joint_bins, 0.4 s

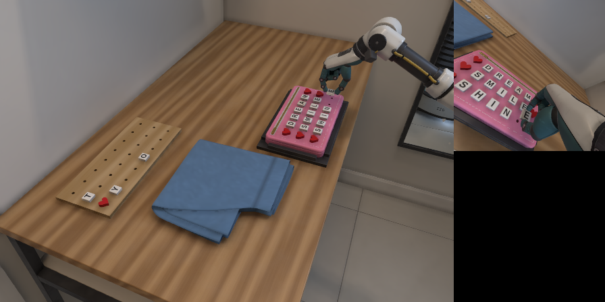R joints 43 57 68 53 -76 -10, 522 -644 99, 1 0 -100, 99 -17 1, 10, tips 15 29 124, 15 64 125, 7 45 62, -10 42 56, -22 42 51. Torso joints 259. Base. Camera 596 408 710, 18 -74 -65, -97 -24 0

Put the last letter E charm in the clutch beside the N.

122 125 120 128 136 127 0 128 128 128 128 128 128 128 128 128 128 128 128 128 128 128 128 128 128 128
